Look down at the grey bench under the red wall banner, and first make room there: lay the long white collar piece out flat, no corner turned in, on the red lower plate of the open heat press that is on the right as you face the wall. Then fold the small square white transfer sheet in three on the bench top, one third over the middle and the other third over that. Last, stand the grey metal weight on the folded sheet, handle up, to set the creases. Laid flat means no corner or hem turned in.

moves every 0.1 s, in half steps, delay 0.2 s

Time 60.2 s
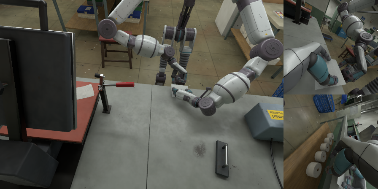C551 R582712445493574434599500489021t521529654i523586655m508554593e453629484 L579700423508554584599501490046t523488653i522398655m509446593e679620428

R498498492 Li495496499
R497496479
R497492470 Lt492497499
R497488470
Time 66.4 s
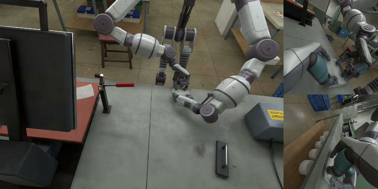C551 R580700427495574433599496489021t518530653i522587654m509554591e450620476 L578699411509554584599500489046t521487653i521397655m509446593e671619425

R497506488542498496500 L498508492500502500500
R498508487545498497500e510426427 L500510496
R498508487545498496500m500500499e516420422 L500510500
R498508487542498496500e520418422 L500510500
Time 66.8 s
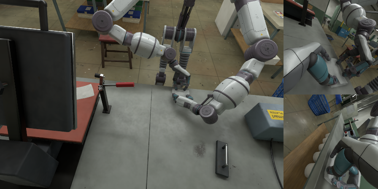C551 R580700426498587450599496489021t517530653i522588654m509554591e450608465 L577700410510554584599500488046t522488653i522397655m509446593e668620424

R497510488542498496500e530416419
R497510488543498497500e541406414 Lt497499500
R498510487542498496500e557398411 Li498499500
R499510489540500496500e578386403 Lt496499500i497499500
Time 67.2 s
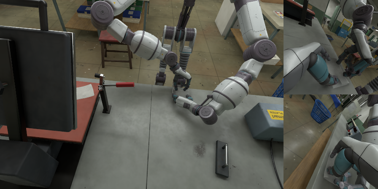C551 R580699425500597477599497490021t516530653i522588654m509554590e456589449 L577700410510554584599501488046t524488653i523397655m509446593e668620424

R497512493528502498500e568412428 L501508502497500499500t496498500
Re534462469 Lt495498500
R496512506 Li497498500
R497510512 Lt494498500i496499500
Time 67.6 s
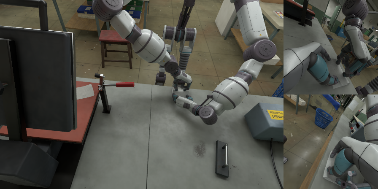C551 R580699424501600498599499490021t516530653i522588654m509554590e466573436 L577700410510554584599501488046t524488653i523398655m509446593e668620424

R500510513i500499500
R501510511 Lt494498499i496498499
R501510511 Lt493498499
R498510510 Li496498499
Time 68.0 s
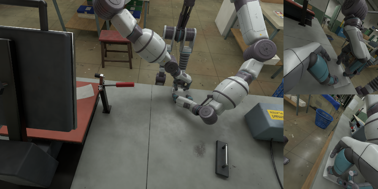C551 R580699425501600499599499490019t516531652i522588654m509554590e467572435 L577700410510554584599501488046t523488654i522398655m509446593e668620424

Lt493498500
hold
R499510503 Lt493497500
hold
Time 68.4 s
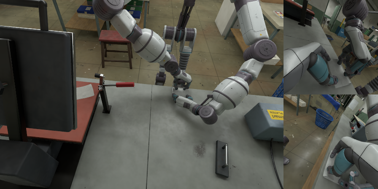C551 R580699427501600499599499490018t517532652i522588654m509554590e466573436 L577700410510554584599501488046t523488653i521397654m509446593e668620424

hold
Lt492497499i496498500
hold
hold
Li497497499
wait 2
Lt492497499
hold
L500506496
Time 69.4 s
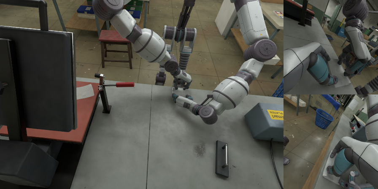C551 R580699427501600499599499489018t518532652i522587654m509554590e466573436 L577700410510554584599501487046t522487653i521397654m509446593e668620424

R498512501 L499492485
L502470472500496500500
L514446465500486500500i500501500e543468493
R502514504501504497500 L532434465500476500500t504502501i501502501e579460503
R506514504501518497500 L550440474500466500500t506502501e607466520
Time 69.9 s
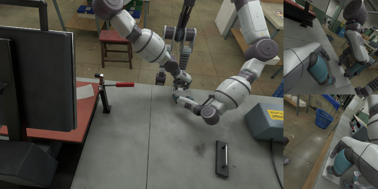C551 R580699427501600499599499490018t518532652i522587654m509554590e466573436 L578696406508554584599500490045t515485652i520394654m509446593e669618424

R507514501501532497500 L556452487500462500500t506502501e619474537
R504514500501538497500 L555462494500460500500e619478545
R505514496498540496500 L549466497501460502500e611478552
R506514493498540496500 L547474497503458501500
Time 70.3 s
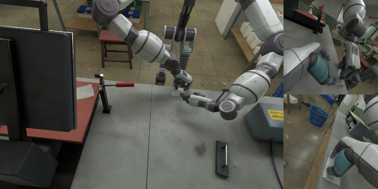C551 R581699426501600500597499475021t516529653i522587654m509554590e460583443 L586684402489555583599500513046t521487653i521396655m509446593e688611427

R507514492498540496500 L543482502503458501500
R507514492498540496500 L539490508501460502500
R507514492498542496500 L536496512501460502500
R506514490496540497500 L534498511500460500500e574482562
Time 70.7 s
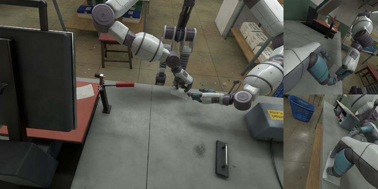C551 R582699424500600500584500446023t517527653i523587654m509554590e454604458 L595678402462555575589500545046t521487653i521396655m509446593e714606441

R506514488496540497500 L533500513500460500500e568480563
R505514487496540497500 L531502514501460502500e561484564
R506514488496540497500 L530506517501460502500e557492568
R506514488496540497500 L528506518500460500500e551502575
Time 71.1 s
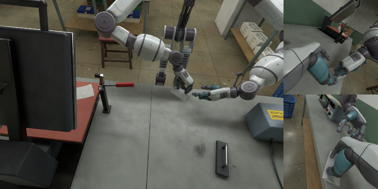C551 R583699422500600500566499425024t517526653i522587654m509554590e456615464 L601677404442555561573500569046t521487653i521396655m509446593e729602455

R507514486496540497500 L527504516500460500500e547502575
R506514484497540499500 L526506517501460502500e542500571
R504514485496540500500 L526508518501460502500e537500569
R503514483496540500500 L526506517500460500500e533498566
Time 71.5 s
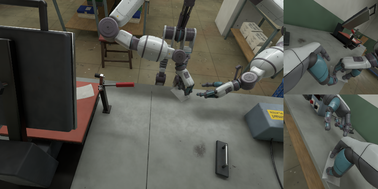C551 R584699419501600500546499411024t517526653i522587654m509554590e459622467 L606678406429555544553500585046t521487653i521396655m509446593e737602466

R503514483496540500500 L524504518500460500500e528496560
R502514486496540500500 L522506518500462500500
R502514490496540500500e537542509 L520506515500466500500
R502514490496540500500e538540506 L514504511500472500500
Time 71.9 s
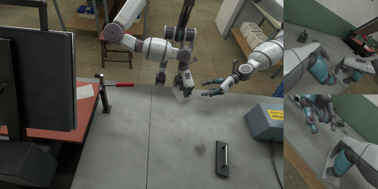C551 R584699416500600500520500402024t517526653i523587654m509554590e465630468 L611678409419555522526500596046t521487653i521396655m509446593e744601479

R503508492496536502500 L509504509501480502500
R502494495496522502500 L504504505
R496480497496506502500 L497504499
R487468502497494499500 L482508500
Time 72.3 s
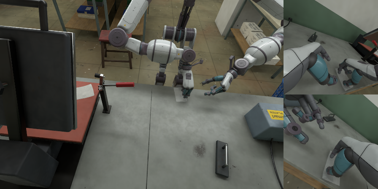C551 R585699415500600499493499400021t520530653i522587654m509554590e473638469 L613679411416554507508500600046t521487653i521396655m509446593e747600487

R474470506500484500500 L464516504
R459478511500472500500e436450510 L445524506
R449486513500466500500e422438517 L435530507
R442490514502464499500 L427532506
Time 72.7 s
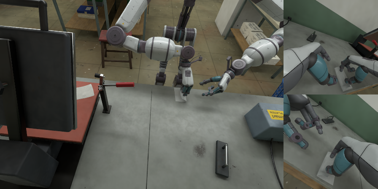C551 R580693416500600498505498400019t521531653i522587654m509554590e465632470 L607681411416554507509500600046t521487653i521396655m509446593e744604483

R442490514502462499500 L430530507
R442490514502460499500 L446522508499500498500
R446490517502460499500 L465514505
R450494517503462501500 L484508503
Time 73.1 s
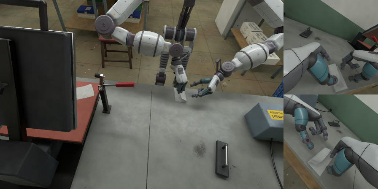C551 R570691418500600498528498404019t521531653i522587654m509554590e453622474 L594687412416554507509500600046t521487653i521396655m509446593e738611476

R457496516499462503500e453438522
R464500517497462504500e460442519 L502502499
R468500517497462504500 L502502499
R472504520496462506500
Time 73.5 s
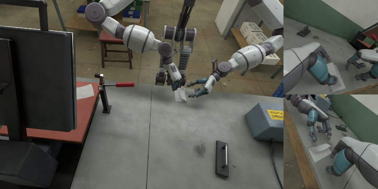C551 R559689422498600496556498417019t521531653i522587654m509554590e439606481 L591688412416554507509500600046t521487653i521396655m509446593e735613473

R474506521494464507500
R476506520494464505500
R478504519494464505500
R478506519494464507500
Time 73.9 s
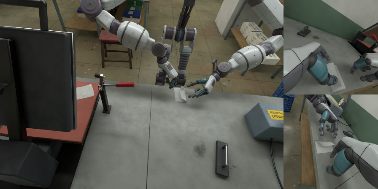C551 R553690426495599491576498436019t521531653i522587654m509554590e434598484 L591688412416554507509500600046t521487653i521396655m509446593e735613473

R482506517494468507500
R486504513495476504500
R491504509499484503500
R495502504501492502500
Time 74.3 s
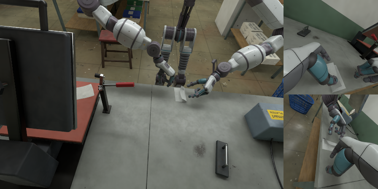C551 R549691429493599485588499453019t521531653i522587654m509554590e432593485 L591688412416554507509500600046t521487653i521396655m509446593e735613473

hold
R500500500500500500500
hold
hold
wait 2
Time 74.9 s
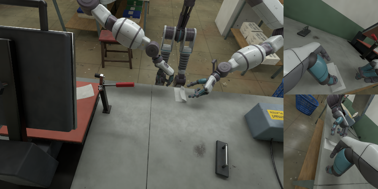C551 R549691430493598484591500458019t521531653i522587654m509554590e431590485 L591688412416554507508500600046t521487653i521396655m509446593e735613473

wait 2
R502502510496496502500 L488510508500498500500
R507502519492490502500e498504505 L476520514500494500500
R511504532486486502500e497510512 L471530514
R514504540480482505500 L473532508498496501500
R518506547477480507500 L480530505
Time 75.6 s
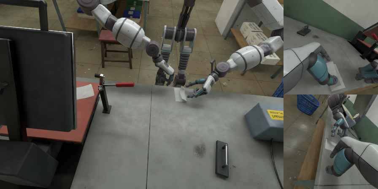C551 R549691431493598481592500461019t521531653i522587654m509554590e431591486 L589690414416554506507500600046t521487653i521396655m509446593e733616473

R519506549475478508500 L485528505
R519506551474476506500 L491524500
R521508550474478506500 L492522502
R532510545474480506500 L494520501
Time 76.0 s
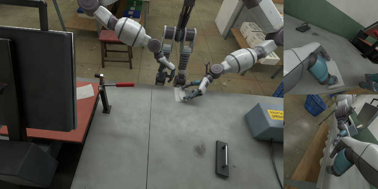C551 R553692441492592462597499477019t521531653i522587654m509554590e430597492 L584697415416554504505501600046t521487653i521396655m509446593e728624474

R546510536472482507500 L496518500
R564512518471488505500e537570489 L499516498502506499500
R576512502475496503500e550582479 L499514498502512499500
R567510493481500502500e548572480 L498512496502522499500i499500499
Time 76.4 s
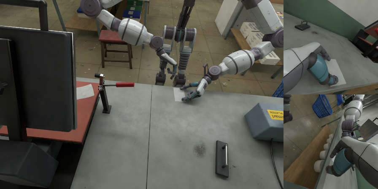C551 R561694449495583444600500491019t521531653i522587654m509554590e434608494 L583700415416554504505501600046t524487654i522397655m509446593e727625474

R548506493485500501500e536552487 L496512495502532499500i498501499
R523504498e519526493 L496510495502536499500t495500499
Re506510499 L497510499503538496500t494500499i497501499
L496510502503538496500t493501499i497501500
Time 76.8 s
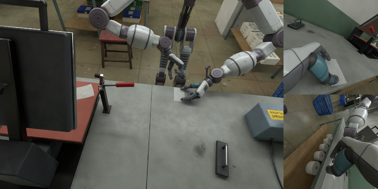C551 R574695448494575434600500491019t521531653i522587654m509554590e442620491 L583700414417554517522502598046t526487654i523397654m509446593e727624472

R498500496 L496510500504538498500t492501500i497502500
L495512503504538498500
R501500497 L495512504504540498500t492502500i497503500
L495512504503540496500
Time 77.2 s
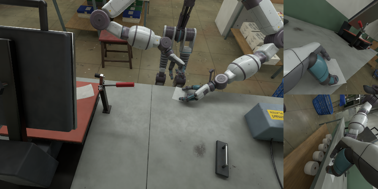C551 R574695448494574433600500491019t521531653i522587654m509554590e442620491 L582700415424554537545502589046t525486653i522395654m509446593e724624467

L494512507501540497500t491503499
L494512507501540497500i498504500
L494512510503540496500i498504501
L495512509503538496500t490504500
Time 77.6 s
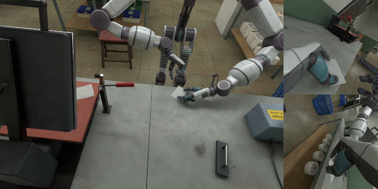C551 R574695447494574433600500491019t521531653i522587654m509554590e442620491 L582700415435554553565502576045t524486653i521395654m509446593e719624462

L494512512501538497500
L494512512501540497500t491504499i499503500e451498452
L495512513500540496500t490505499e447496450
L495512513500540496500e446498452
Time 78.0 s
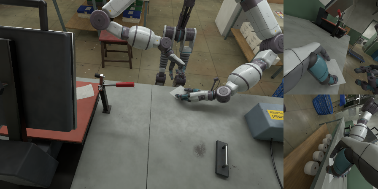C551 R574695447494574433600500491019t521531653i522587654m509554590e442620491 L581700417450554568582502558044t523485653i521397655m509446593e712626454

L494512516501540497500t490505499e446502455
L496512515501540497500
L496512515499538498500t490506499
L494512516499538498500i499500499
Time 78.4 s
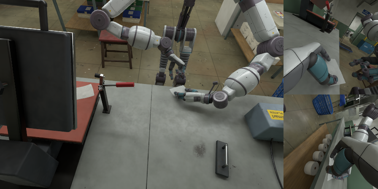C551 R574696448494574433600500491019t521531653i522587654m509554590e442620491 L580700420473554580595502531043t523486653i521398655m509446593e699625443

L495512518499540498500t490506499
L495512518499540498500
L495510518499536498500i499499500e443496467
L500510513499524498500t489507499e461494479
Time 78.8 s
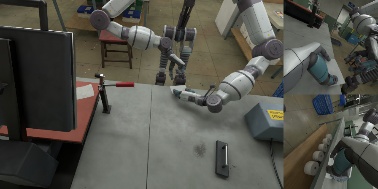C551 R574695447494574433600500491019t521531653i522587654m509554590e442620491 L579700423495554584600501505044t523486653i521399654m509446593e687626436

Li500498500
L506512504498504501500t491506499
hold
L504510505t492506499
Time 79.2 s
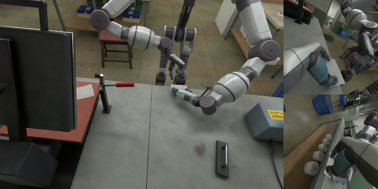C551 R574695447494574433600500491019t521531653i522587654m509554590e442619491 L579700424506554584600500493045t522488653i521398654m509446593e682625433

Lt492506500i499498501
Lt493506500
hold
R503500492500498500500
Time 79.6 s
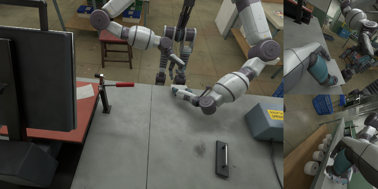C551 R574695447494574433600500491019t521531653i522587654m509554590e442619491 L579700424507554584600500492046t522488653i522398654m509446593e682625433

R509502476 Lt494505500
R514502456501496497500 Li499498499
R522502439499494494500
R522508439499494494500 Lt494503499
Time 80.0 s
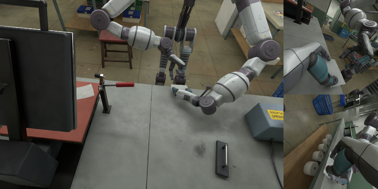C551 R575695445495574433600500492019t521531653i522587654m509554590e443619490 L579700424507554584600500492047t522489654i522397655m509446593e682625433

R516516455 Lt494503499i498497500
R510522473
R503524488e507506492 Lt494502499
R500518496 L504506503t495502499
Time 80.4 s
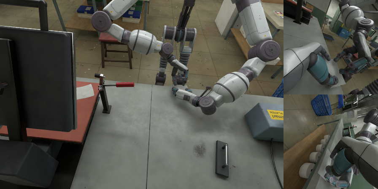C551 R579698433500574433600496496019t521531653i522587654m509554590e446620483 L579700424507554584600501492048t523489654i522397654m509446593e682625433

R499510498 L504500503
L504496503500498500500t496501499i499498500
L503496501500494500500
L501500502500492500500i501501500
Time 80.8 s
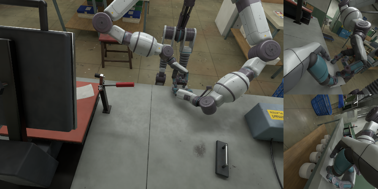C551 R579700432500574433600496496019t519532653i522587654m509554590e447620483 L579700425506554584600501492049t521490653i520395655m509446593e683625433

L501508502t501498501i501502500
L500514500t502497501
L500514500t502497501
R499498503 L501512502
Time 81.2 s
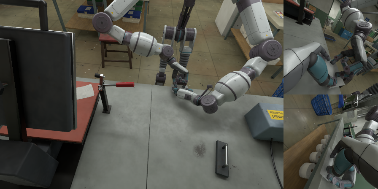C551 R579700432500574433600497496019t519532653i522587654m509554590e447620483 L579700425503554584600500496049t521490653i521396655m509446593e684625434

R501486506 Lt498496500
R502480523
R501484548 Lt496496500
R502504561 Li498501500
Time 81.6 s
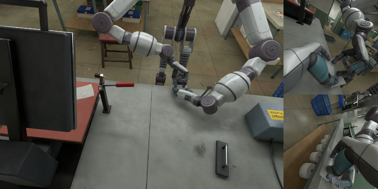C551 R580698433500574433600496496019t521531653i522587654m509554590e446620483 L579700425503554584600501496047t524489653i523396655m509446593e684625434

R501528548e500522529 Lt495496500
R502544528e506524522 Lt494496500i497501500
R501554511e508524516
R499554503e510522513 Lt494496499
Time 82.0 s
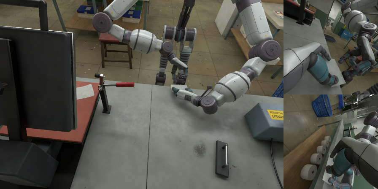C551 R580701444500574433600496496019t521531653i522587654m509554590e446624489 L579700425503554584600501496046t524488654i522396655m509446593e684625434

R498546501 Lt493496499
R500530500
R500516500 Lt493497499
L501512502
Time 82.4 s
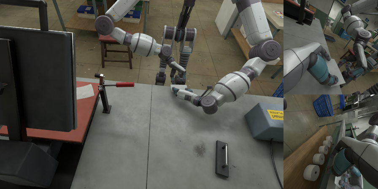C551 R580710445500574433600496496019t521531653i522587654m509554590e448627491 L579700425503554584600501496046t523487653i522397655m509446593e684625434

Lt493497499
Lt492497499i497501499
hold
hold
R500500496
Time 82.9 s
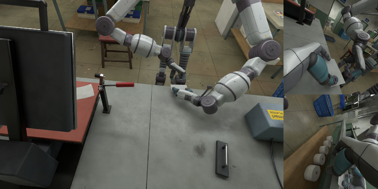C551 R580712445500574433600496496019t521531653i522587654m509554590e448628492 L579700425503554584600501496046t523487653i522397654m509446593e684625434

Lt492496500
Lt491496500
hold
hold
